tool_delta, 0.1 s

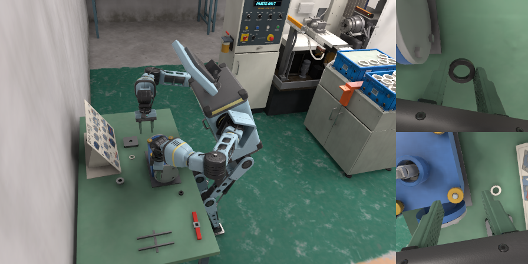R -204 1107 1347, 5 99 -16, -96 0 -27, 51. L -112 1200 1108, -1 100 0, 1 0 -100, 33. Base. Camera 1357, 5 63 78, 100 -8 0

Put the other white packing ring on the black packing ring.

R471536524500507500500 L500457472500500500468 B500500500
